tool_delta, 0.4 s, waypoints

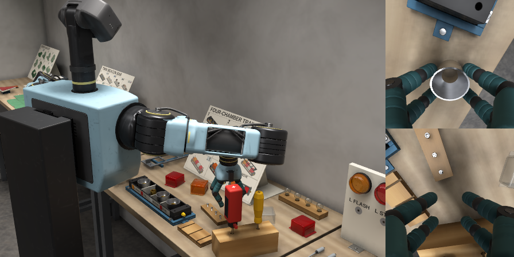R 110 701 1299, 0 100 0, 99 0 12, 30, tips 18 -23 131, 19 23 131, -19 23 131, -19 -24 131. L -299 767 1649, 0 100 0, -56 0 -83, 31, tips 19 24 131, 19 -24 131, -19 -24 131, -19 24 131. Base. Camera 1666, 0 33 94, 100 1 0

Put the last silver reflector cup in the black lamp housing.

R500500500500500500501t500500500i500500500m500500500r500500500 L544509446500500509485t500490497i500515495m500517495r500483495
